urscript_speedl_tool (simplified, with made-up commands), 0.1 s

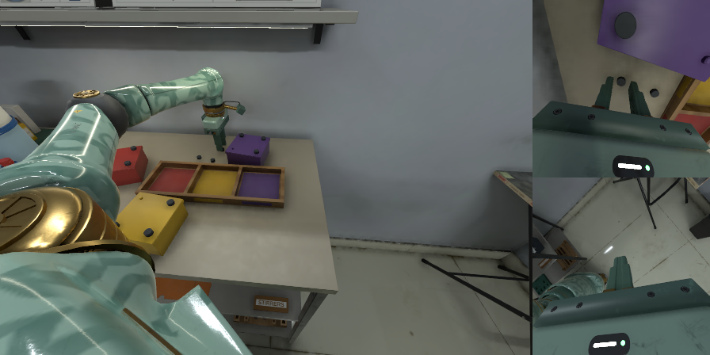R 516 290 -302, 27 86 43, 84 1 -54, 0. L -166 387 593, 0 100 0, -17 0 -98, 28. Base. Head 42 43. Camera 413, 0 68 73, 100 0 0

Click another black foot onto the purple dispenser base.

right: speedl(in_tool([0.000, 0.000, 0.000, 0.00, 0.00, 0.00]), a=5)
right: rq_move(255)
left: speedl(in_tool([-0.002, 0.004, 0.038, 0.00, 0.00, 0.00]), a=5)
left: rq_move(190)
set_base([0.000, 0.000, 0.00])
set_head([0.00, 0.00])
